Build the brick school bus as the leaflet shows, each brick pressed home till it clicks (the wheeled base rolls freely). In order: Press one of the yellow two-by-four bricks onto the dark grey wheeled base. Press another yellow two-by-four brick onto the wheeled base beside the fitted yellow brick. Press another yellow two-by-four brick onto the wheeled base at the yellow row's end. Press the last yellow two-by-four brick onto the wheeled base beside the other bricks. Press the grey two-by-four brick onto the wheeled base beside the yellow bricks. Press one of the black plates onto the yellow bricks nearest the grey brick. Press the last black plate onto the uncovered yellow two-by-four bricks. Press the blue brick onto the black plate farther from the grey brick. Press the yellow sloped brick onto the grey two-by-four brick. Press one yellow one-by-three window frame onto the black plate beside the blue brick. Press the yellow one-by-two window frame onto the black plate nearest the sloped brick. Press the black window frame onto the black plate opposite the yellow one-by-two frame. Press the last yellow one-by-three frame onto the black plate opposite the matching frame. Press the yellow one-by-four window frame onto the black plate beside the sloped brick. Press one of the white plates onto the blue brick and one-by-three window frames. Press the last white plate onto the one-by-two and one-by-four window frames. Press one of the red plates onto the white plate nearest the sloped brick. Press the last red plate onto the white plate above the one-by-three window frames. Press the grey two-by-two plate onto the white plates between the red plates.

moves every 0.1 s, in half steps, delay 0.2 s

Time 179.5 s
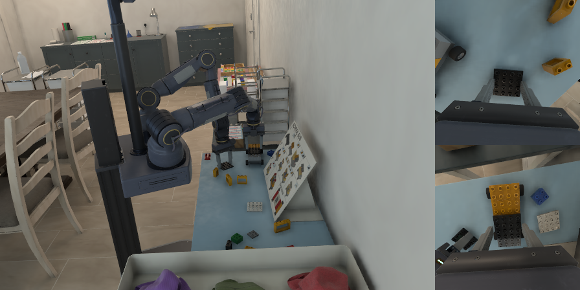C524 R535698671500600500600500491063e511607603 L495713658504600494414500448057e479581686

hold
hold
hold
R498506499
R498512499
R498514499
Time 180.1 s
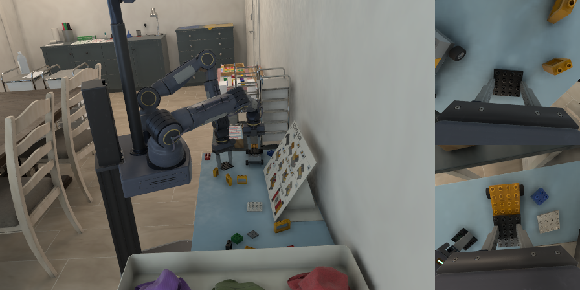C524 R535698671500600500600500491038e511607603 L495713658504600494414500448057e479581686

R498512499
R498514496
R498520496
R498524496
R499530494
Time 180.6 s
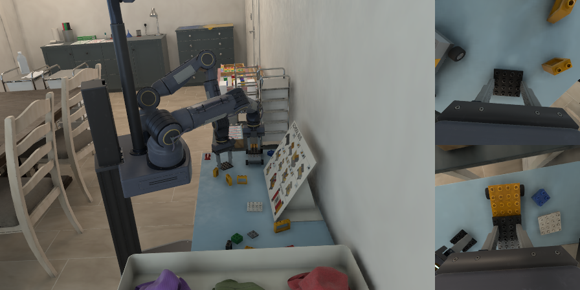C524 R535699671500600501600500491038e511609604 L495713658504600494414500448057e479581686

R498534493
R499536492
R499536492
R497540490
R497542490
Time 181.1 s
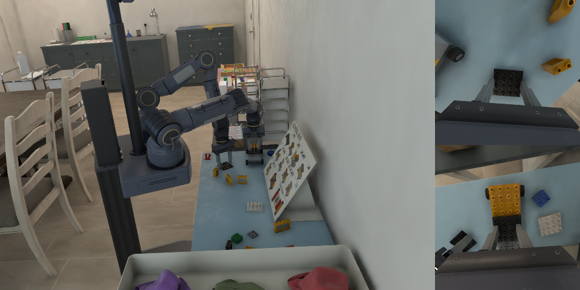C524 R535700672500600501600500491038e511609604 L495713658504600494414500448057e479582686

R497544490
R497546490
hold
R497548490
R497550490
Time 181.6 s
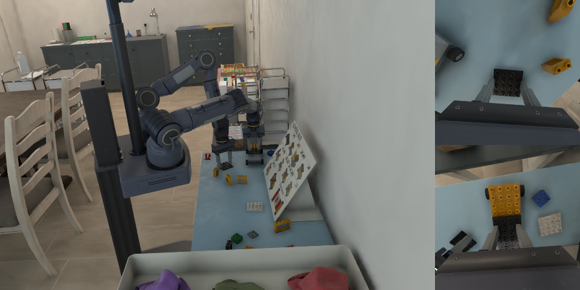C524 R535700672500600501600500491038e510610604 L495713658504600494414500448057e479582686

hold
hold
R497534490
R497514490e506508492
R498492489
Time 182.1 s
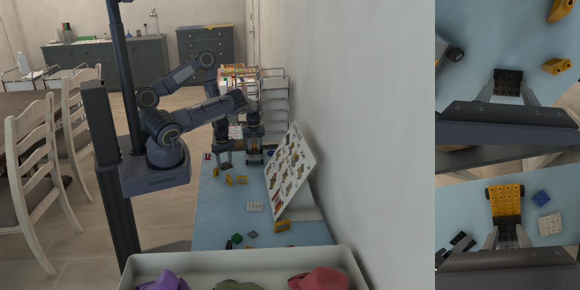C524 R535700672500600501600500491038e510610605 L495713658504600494414500448057e479582686

R496472485500502500529
R495458466
R490462443500504500500
R489474413500506500500
R487486396500506500500 L498496499
